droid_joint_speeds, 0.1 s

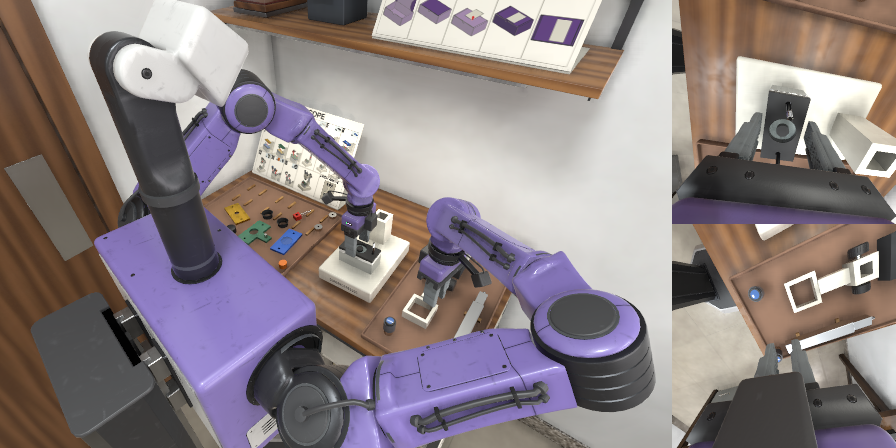R joints 130 43 51 115 -43 -84 -8, 450 -171 172, 0 0 -100, 100 0 0, 22. L joints 141 -12 15 98 11 -47 -45, 500 102 108, 1 1 -100, 98 21 1, 60. Torso joints 824. Base. Camera -64 -403 812, 53 55 -64, 72 -69 0

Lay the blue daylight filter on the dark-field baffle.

[0.00, -0.02, 0.00, -0.01, 0.01, 0.00, 0.00, 0.76, 0.20, 0.60, -0.04, 0.39, -0.54, 0.04, -1.02, 0.36, 0.000, 0.000, 0.000, 0.00]
